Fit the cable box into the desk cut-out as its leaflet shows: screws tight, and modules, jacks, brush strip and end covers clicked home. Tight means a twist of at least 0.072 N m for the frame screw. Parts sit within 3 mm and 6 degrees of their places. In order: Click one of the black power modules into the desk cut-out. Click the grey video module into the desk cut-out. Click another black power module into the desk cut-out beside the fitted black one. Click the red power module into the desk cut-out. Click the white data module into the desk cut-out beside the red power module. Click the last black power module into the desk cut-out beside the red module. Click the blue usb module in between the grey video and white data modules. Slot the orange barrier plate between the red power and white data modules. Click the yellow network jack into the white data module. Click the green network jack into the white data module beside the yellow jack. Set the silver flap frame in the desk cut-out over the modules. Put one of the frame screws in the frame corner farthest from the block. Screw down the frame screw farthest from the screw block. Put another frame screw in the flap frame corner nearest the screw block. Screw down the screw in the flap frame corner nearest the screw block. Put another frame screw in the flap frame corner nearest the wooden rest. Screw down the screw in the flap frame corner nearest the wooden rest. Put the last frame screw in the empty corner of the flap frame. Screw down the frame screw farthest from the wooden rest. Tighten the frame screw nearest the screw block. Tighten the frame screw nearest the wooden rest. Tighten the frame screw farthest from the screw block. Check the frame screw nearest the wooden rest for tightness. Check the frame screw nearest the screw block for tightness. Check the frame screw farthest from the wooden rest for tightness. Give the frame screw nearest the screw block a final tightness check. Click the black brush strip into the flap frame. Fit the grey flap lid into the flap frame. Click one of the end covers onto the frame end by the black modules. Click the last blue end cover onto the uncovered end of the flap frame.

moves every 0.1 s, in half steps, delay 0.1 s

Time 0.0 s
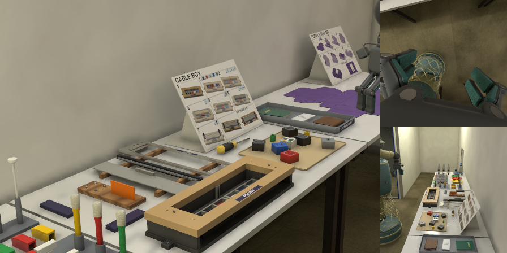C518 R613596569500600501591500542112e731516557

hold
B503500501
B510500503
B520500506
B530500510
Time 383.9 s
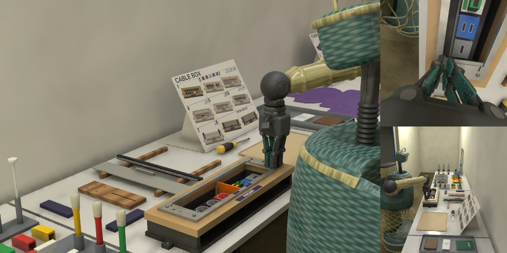C518 R558655637500600500430500572009e671588677

R503496498500452500500
R507494496500414500500e504524510
R508494495500400500500e503528512
R508496497500398500500e504526510
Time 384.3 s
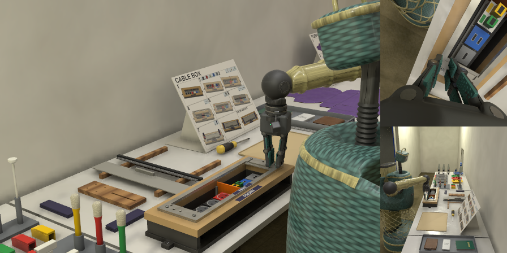C518 R559654637500600500403500525017e672592678

R507498500500400500500e505526508
R508498502497400499500
R508500502497398499500
R507500503500400500500e505528508
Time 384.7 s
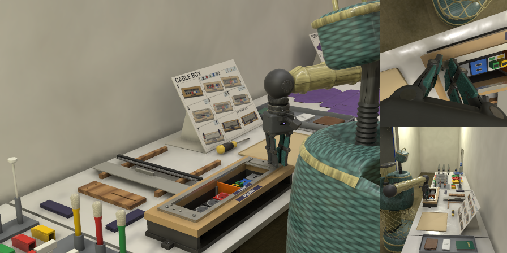C518 R561653637500600499409500459017e673596679

R505500504500400500500
R504500507500400500500
R503500508498400501500e505528508
R503500508498400501500e504532510
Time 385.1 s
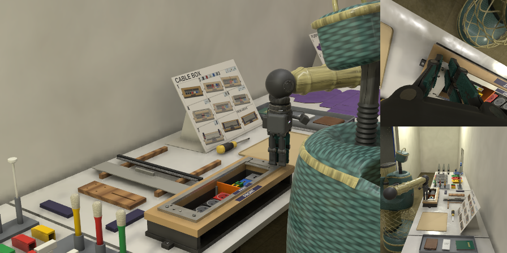C518 R562653638500600500463500407017e674601681

R501500509500400500500e498524508
R498500508500400500500e495520508
R495500508500400500500
R495500508500400500500
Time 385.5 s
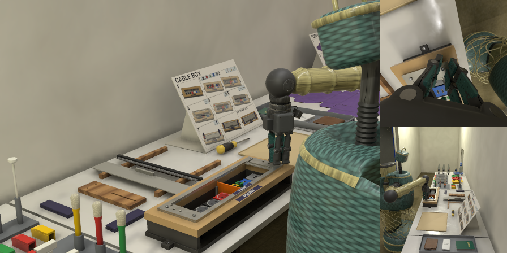C518 R562653640500600500547500412017e674608683

R493500504499398498500e488520510
R492500503498398501500e486524509
R490502504498400501500e489522509
R492500503500400500500e486516509
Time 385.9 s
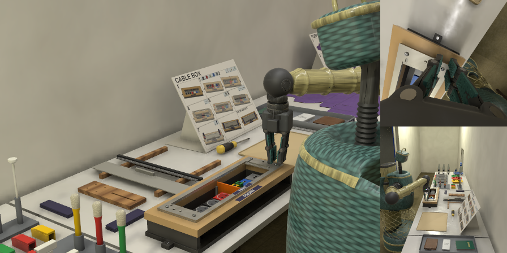C518 R560654642500600500595500470017e671613685

R490500499500396500500e485516510
R490502499500396500500e485518510
R492504498500396500500e484516508
R492506495500396500500
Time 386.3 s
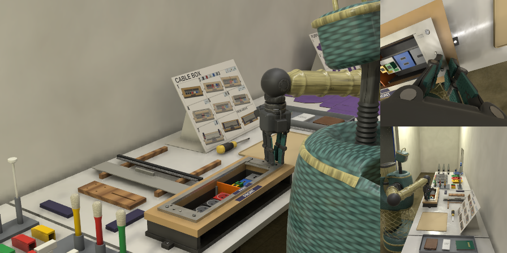C518 R558654641500600500588500547017e668616687

R491502494498394501500e484520508
R494502490497394499500e483526511
R495504492500394500500e484520508
R496502490500400500483e485516507
